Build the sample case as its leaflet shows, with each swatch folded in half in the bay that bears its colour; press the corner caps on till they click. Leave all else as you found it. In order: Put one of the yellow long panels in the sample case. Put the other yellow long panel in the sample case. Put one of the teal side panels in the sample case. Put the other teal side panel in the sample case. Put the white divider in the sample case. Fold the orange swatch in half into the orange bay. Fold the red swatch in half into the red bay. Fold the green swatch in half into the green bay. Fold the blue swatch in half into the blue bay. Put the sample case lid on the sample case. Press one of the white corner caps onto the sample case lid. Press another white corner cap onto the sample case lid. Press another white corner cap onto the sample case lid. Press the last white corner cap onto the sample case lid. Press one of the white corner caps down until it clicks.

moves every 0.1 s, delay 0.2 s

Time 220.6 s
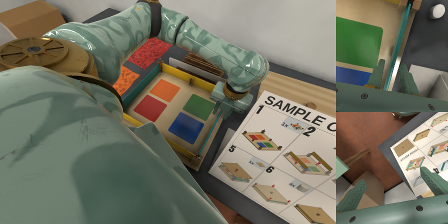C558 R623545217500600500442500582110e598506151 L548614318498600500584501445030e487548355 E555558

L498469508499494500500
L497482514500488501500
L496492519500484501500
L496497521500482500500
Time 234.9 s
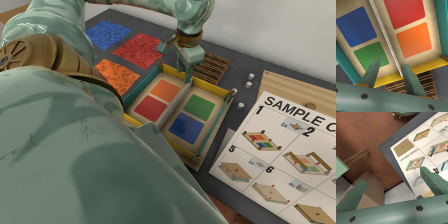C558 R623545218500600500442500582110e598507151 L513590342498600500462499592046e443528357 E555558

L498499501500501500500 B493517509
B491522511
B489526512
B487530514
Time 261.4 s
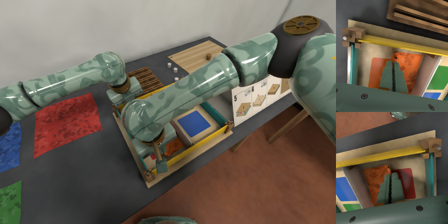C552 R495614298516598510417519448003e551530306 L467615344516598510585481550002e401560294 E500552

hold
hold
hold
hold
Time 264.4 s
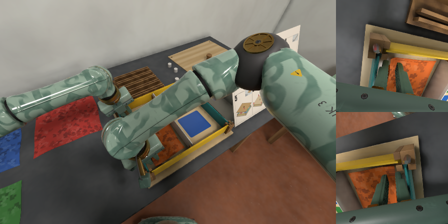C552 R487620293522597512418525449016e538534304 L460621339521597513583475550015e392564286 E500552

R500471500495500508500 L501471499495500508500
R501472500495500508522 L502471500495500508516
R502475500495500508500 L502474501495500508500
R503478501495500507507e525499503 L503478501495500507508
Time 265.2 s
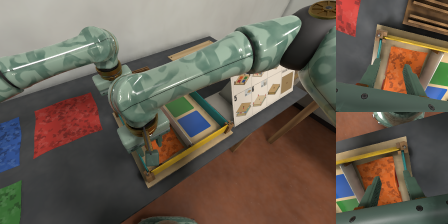C552 R487598293502600500415502447046e555525306 L459599339502600501586498551046e399547296 E500552

hold
hold
hold
hold
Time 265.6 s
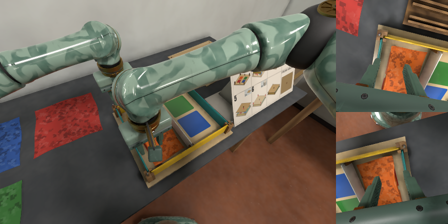C552 R487597293500600499415500447046e557525306 L459598340500600500586500551046e401546297 E500552

B500501503
B501504513
B503509527
B504515540
B504519552
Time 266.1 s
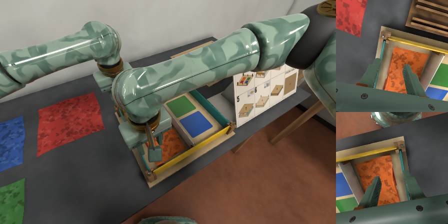C552 R487597293500600499415500447046e557525305 L459598340500600500586500551046e401546298 E500552

B505522562
B505524569
B505526574
B505527575
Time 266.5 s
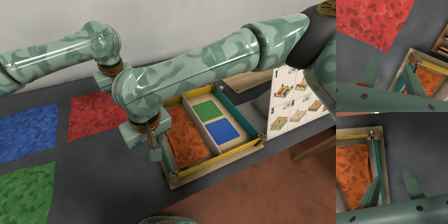C552 R487597293500600499415500447046e560525304 L459598340500600500586500551046e404546299 E500552

B506526574
B506525570
B505522563
B504519554
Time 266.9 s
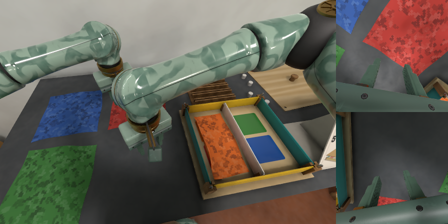C552 R487597293500600499415500447046e561525304 L460598340500600500586500551046e404546299 E500552

B503515542
B503511529
B502505515
hold
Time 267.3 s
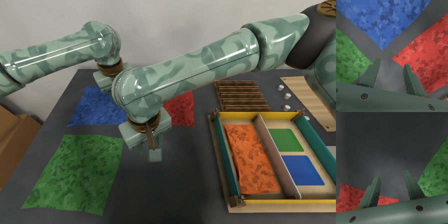C552 R487597293501600499415500447046e559525305 L460598340500600500586500551046e402546298 E500552

hold
hold
hold
hold
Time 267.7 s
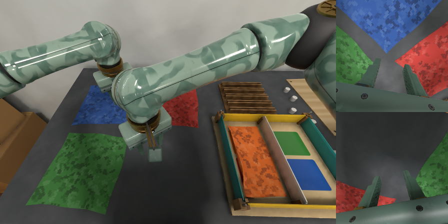C552 R487597293500600499415500447046e556525306 L459598340500600500586500551046e400546297 E500552

hold
R501500501
R505501507500497500500 L502501502500497500500
R511502515500493500500 L504502504500493500500
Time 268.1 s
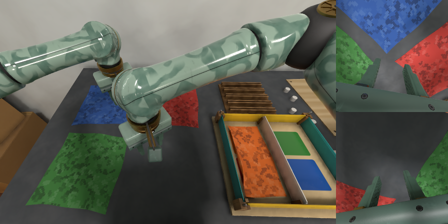C552 R487597293500600499415500447046e556525306 L459598340500600500586500551046e400546297 E500552

R518503524500489500500 L508503507500489500500
R523504532500486500500 L510504510500486500500
R526505536501484500500 L510505511500484500500
R527506538501483500500 L510505511500483500500
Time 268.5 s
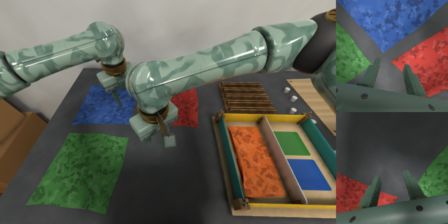C552 R493598301500600499422499437046e562528306 L462599342500600500579500561046e403546298 E500552

R528506539500483500500 L511505511500483500500
R527506538500483500500 L511505511500483500500
R527506538501483499500 L511505511500483500500
R527506538501483499500 L511505512500483500500
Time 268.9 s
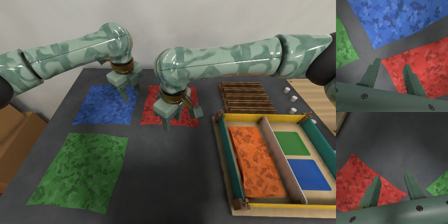C552 R504601318500600499440499420046e574534306 L466602347500600499561501579046e409546301 E500552

R527505538501482500500 L511505512501483500500
R528506538501482500500 L511505511501483500500
R527505538501483500500 L511505511500483500500
R527505538500483500500 L510506511500483500500
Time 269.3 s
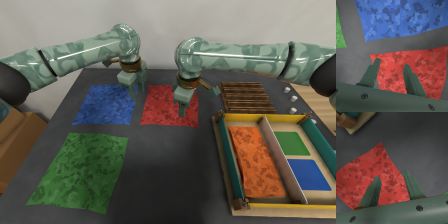C552 R515603334500600499463500407046e580540304 L471604352499600500539501592046e416546304 E500552

R526507537500483500500 L509507510500483500500
R524509536501484500500 L509509510500484500500
R516516529501488500500 L507515512500489500500
R508523520501494500500 L504522512501495500500
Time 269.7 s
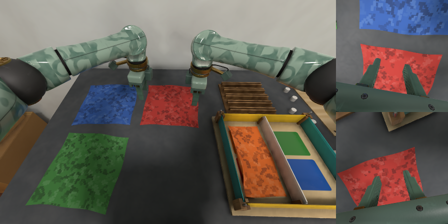C552 R527606351500600499487499401046e581545303 L475607357499600499514501599046e424546305 E500552

R502523513 L502523510501498500500
R499517508 L500518507
R498509503 L500509503
hold
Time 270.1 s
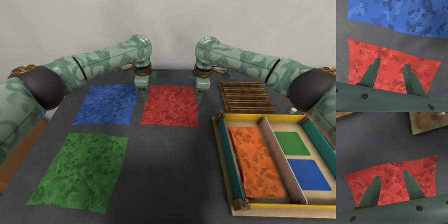C552 R531615359500600500495500400046e577551303 L477616362499600499506501600046e432551306 E500552

hold
R500499499
hold
R500500500 L500501500
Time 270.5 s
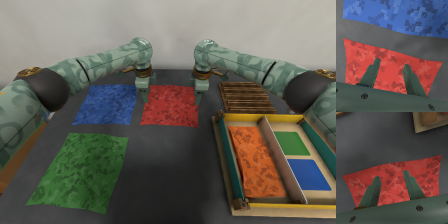C552 R530616360500600500495500400046e575552304 L477617362499600499507501600046e433552306 E500552

R500503500 L500503500
R500506500 L500506501
R500508501 L500508501
R500510501 L501510501
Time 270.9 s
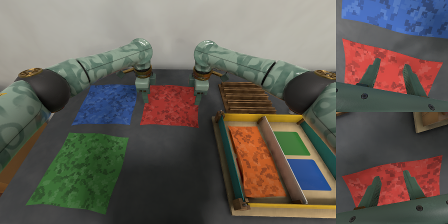C552 R530617360500600500495500400046e575553303 L477619363499600499507501600046e434552306 E500552

R499510501 L501511502
R499511501 L500511502
R500511501 L500511501500501500500
R501511501 L500511500
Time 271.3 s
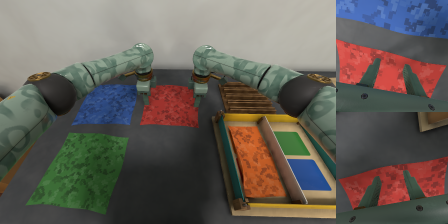C552 R530622361500600500495500400046e574555303 L477623364499600499507501600046e436555305 E500552

R500509500 L500510500
R500508499 L500508500
R500506499 L500506500
R500504499
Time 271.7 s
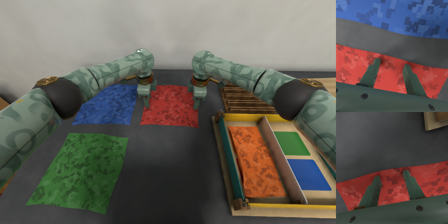C552 R530626361500600500495500400046e572558303 L477628364499600499507501600046e439557305 E500552

L500502499
hold
hold
R500502500
R500501500500500500490 L500502500499500500490
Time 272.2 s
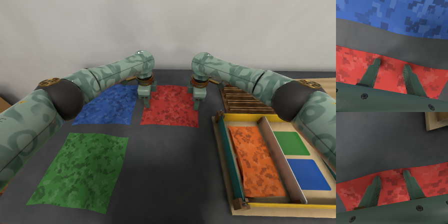C552 R530627362500600501495501400046e572558303 L477629364499600500507500600046e439558305 E500552

hold
L500502499500500500497
hold
hold
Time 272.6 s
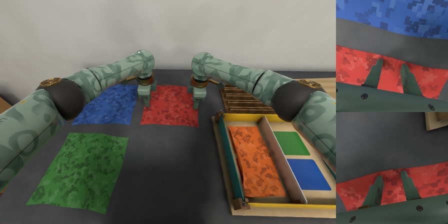C552 R530627361500600501495501400036e571558303 L477629364499600499507501600034e440558305 E500552

hold
R500501499500500500490 L500502499499500500492
hold
R500501500
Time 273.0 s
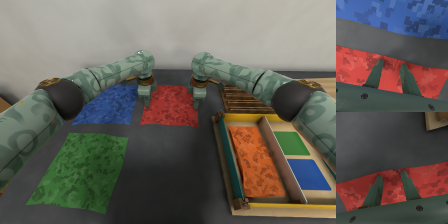C552 R530627361500600501495501400032e572558303 L477629364499600500508500600027e440558305 E500552

hold
R500501500500500500490 L500502499500500500490
hold
L500502499500500500497
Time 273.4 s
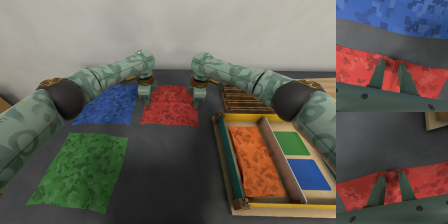C552 R530627361500600501495501400017e572558303 L477629364499600499508501600017e440558305 E500552

hold
R500501500500500500492 L500502499499500500494
hold
R500501499500500500497 L500502499500500500497
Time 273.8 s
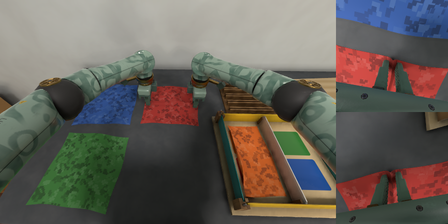C552 R530627361501600501495501400007e572558303 L477629364499600500508500600007e440558305 E500552

hold
hold
hold
hold
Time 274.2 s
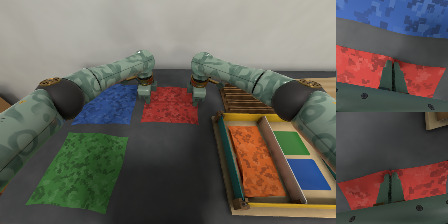C552 R530627361501600501495501400003e572558303 L477629364499600500508500600003e440558305 E500552

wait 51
R500496500 L500496499
R500490500 L500490499
R500481500 L499482499
R500476499 L499476499
R500473499 L500472500
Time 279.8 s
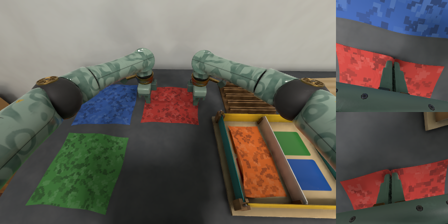C552 R530624361501600501495501400003e572557303 L477626364499600499508501600002e439557305 E500552

R500472500 L500472499
R500471500 L500472499e494483503
R500472499 L500472499e495482503
R500472499 L500471500
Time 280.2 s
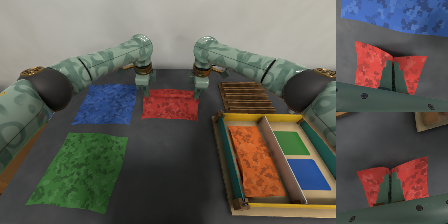C552 R530613361501600501495501400003e575552304 L477615364499600499508501600002e435552306 E500552

R500472500 L500472499
R500471500 L500472499
R500472498 L500472497
R500473494 L500473493
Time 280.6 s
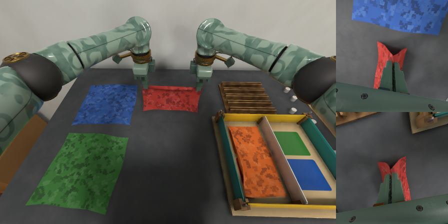C552 R530601361501600501495501400003e576546304 L477603364499600499508501600002e433545307 E500552

R499475489 L500475489
R499477484 L501478484
R500481480 L500481480
R500485477 L500485476
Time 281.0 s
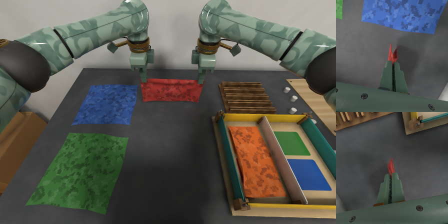C552 R530590358501600501495501400003e579539304 L477592361499600500508500600002e430539307 E500552

R500486475 L500486475
R500488474 L500488474
R500488474 L500488474
R499488474 L500488474
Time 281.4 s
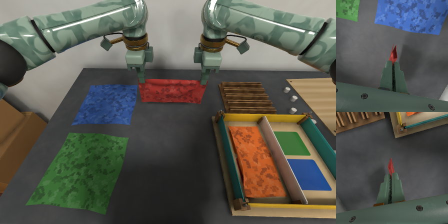C552 R530583348501600501495501400003e586534302 L477585351499600500507500600002e422534306 E500552

R499487475 L500488474
R499488477 L500489476
R500490480 L501490480
R500493484 L501493484
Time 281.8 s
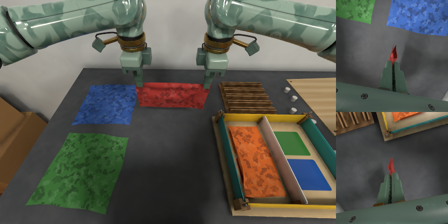C552 R530578337501600501495501400003e591530300 L477580340499600500507500600002e416530304 E500552

R500495489 L500495488
R499497493 L500497494
L500498498500500499500
hold
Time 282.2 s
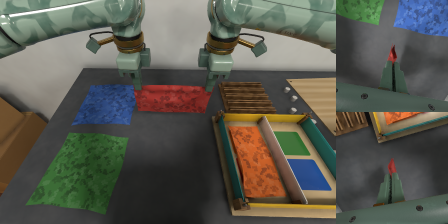C552 R530576331501600501495501400003e594527298 L477577334499600499507501600002e413527302 E500552

hold
hold
B500499496
B499495486
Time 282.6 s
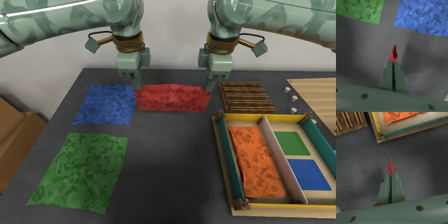C552 R530576331501600500495500400003e594526298 L477577334500600499507501600002e412527302 E500552

B498490472
B496486459
B495482447
R501499499 B494479438
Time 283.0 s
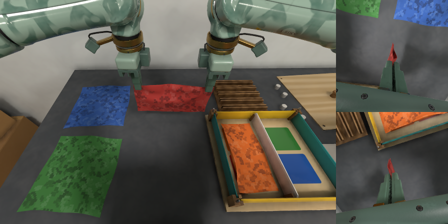C552 R530576331501600500495500400003e592526300 L477577334500600499507501600002e410527301 E500552

R501499499500500501500 B494476431
B493475426
B493475425
B493475426
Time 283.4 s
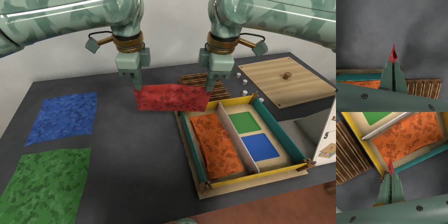C552 R530576331500600500495500400003e591527301 L477577334500600499507501600002e408527300 E500552

B493476431
B494479438
B495482447
B497486459
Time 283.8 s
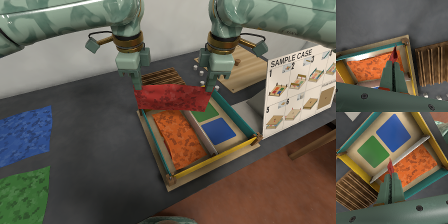C552 R530576331500600500495500400003e591527300 L477577334499600499507501600002e408527300 E500552

B498491473
B499496486
hold
hold
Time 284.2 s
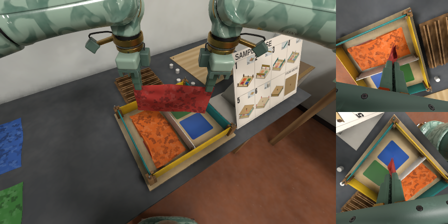C552 R530576331500600500495500400003e593527298 L477577334499600499507501600002e411527302 E500552

hold
hold
hold
hold
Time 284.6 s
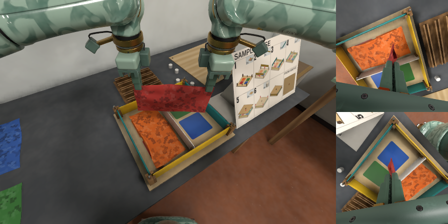C552 R530576331500600500495500400003e595527298 L477577334500600499507501600002e412527302 E500552

hold
hold
hold
hold
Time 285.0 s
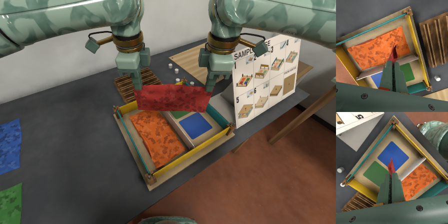C552 R530576331500600500495500400003e595527298 L477577334500600499507501600002e412527302 E500552

hold
R500500497500503500500 L501499502500503500500
R500500495500506500500 L501499505500505500500
R500500492500509500500 L502500508500508500500
R500500490500511500500 L503500510500511500500
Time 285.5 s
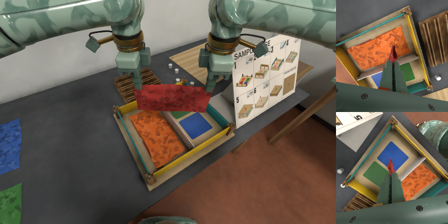C552 R530576330500600500492500400003e595527298 L477577335500600499510501599002e412527302 E500552

R500500488500512500500 L504500512500513500500
R499500488500513500500 L505500513501513500500
R498499489500514500500 L506500513501513500500
R497500489500514500500 L506500512500514500500
